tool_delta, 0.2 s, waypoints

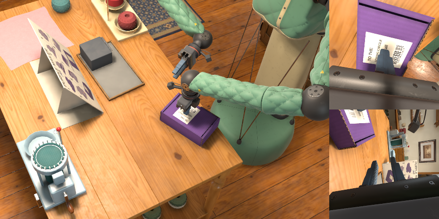R 146 1503 1273, -57 26 -78, -15 -96 -21, 30. L 194 1564 1117, 0 100 0, 60 0 80, 0. Base. Camera 1641, 5 81 58, 100 -6 0

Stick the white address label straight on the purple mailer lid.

R500500500500500500500 L500504489
